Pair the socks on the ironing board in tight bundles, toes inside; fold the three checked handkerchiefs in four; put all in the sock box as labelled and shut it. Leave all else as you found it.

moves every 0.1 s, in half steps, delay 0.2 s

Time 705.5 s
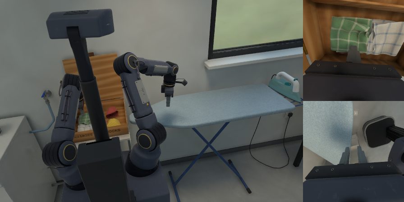C532 R510679520491600498496498400022e464591470 L364714551499600502519503402000e391618485

L492522495
L498508496
hold
hold
hold
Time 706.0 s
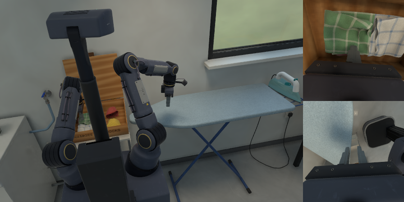C532 R510679520491600498496498400022e464591470 L362719550500600500519500402000e389622488

L500502498
L500506498
L500508498
L500508498
L500506498
L500506498
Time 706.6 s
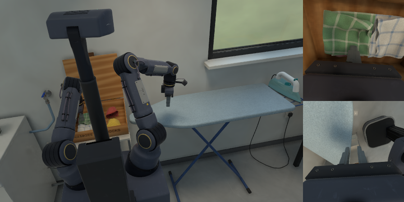C532 R510679520491600498496498400022e464591470 L362721550500600500519500402000e389622488

L500508498
L500508498
L500508498
L500508498
L500508498502502500500
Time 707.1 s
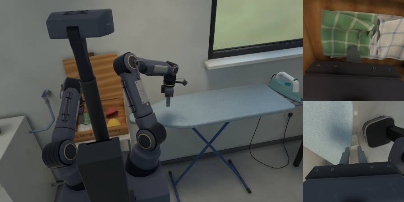C532 R510679520491600498496498400022e464591470 L362723550500600500519500402000e389624489

L500506498
L500498498500500500500
hold
hold
hold
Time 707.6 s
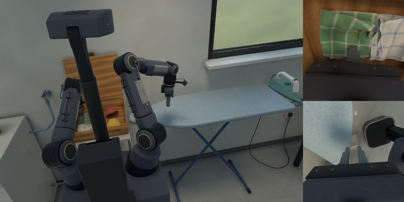C532 R510679520491600498496498400022e464591470 L362724550500600500518500402000e389624489

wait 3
L500500496
L500500494
L499498492
L501500490
L501500490
L501498492
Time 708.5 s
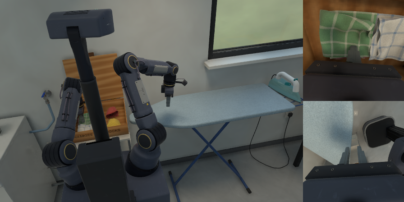C532 R510679520491600498496498400022e464591470 L362724549500600500518500402000e389623488

L501500492
L501500492
L501498492
L501500492
L500500494
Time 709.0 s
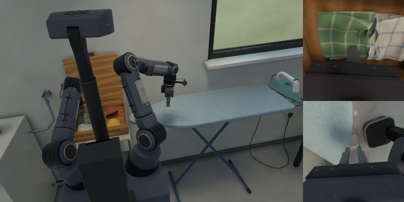C532 R510679520491600498496498400022e464591470 L363724547500600500518500402000e390622488

L499500492
L501500492
L501500492
L501500492
L501500492
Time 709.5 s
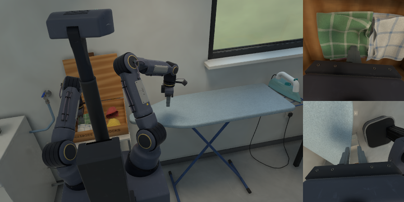C532 R510679520491600498496498400022e464591470 L363724546500600500518500402000e390621487

L501500492
L499498492
L500498494
hold
hold
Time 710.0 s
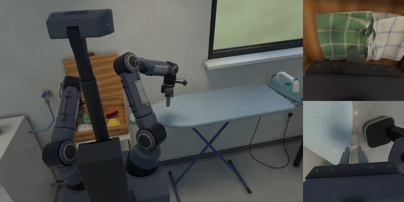C532 R510679520491600498496498400022e464591470 L363724545500600500518500402000e390620486

hold
L500500500
L498500502
L498500504
L498500504
L498500504
L498500504
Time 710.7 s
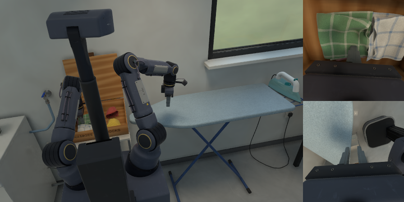C532 R510679520491600498496498400022e464591470 L363724546500600500518500402000e390621487

L498500504
L500500504
L500500504
L498500504
L498500504
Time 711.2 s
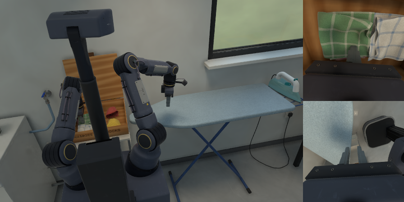C532 R510679520491600498496498400022e464591470 L363724547500600500518500402000e390622488

L498500504
L498500504
L498500504
L498500504
L498500504
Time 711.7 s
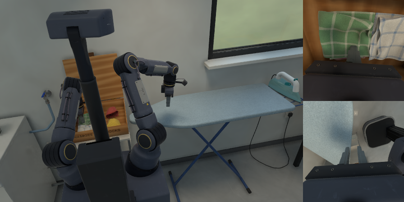C532 R510679520491600498496498400022e464591470 L362724549500600500518500402000e389623488

L500500504
L500500504
hold
L498500500
hold
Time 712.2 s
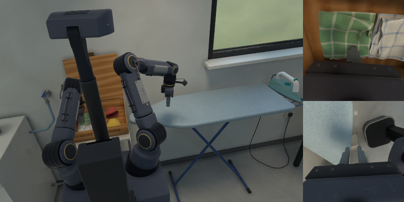C532 R510679520491600498496498400022e464591470 L362724550500600500518500402000e389624489

hold
L500496498
L500490498
L500484498
L500478498
L500474498
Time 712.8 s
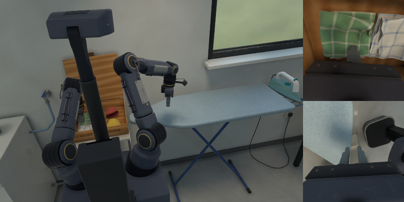C532 R510679520491600498496498400022e464591470 L362723550500600500518500402000e389623488

L500472498502500500524
L504468498
L508464495504500500500
L513456491506500502500
L519450488506500502500
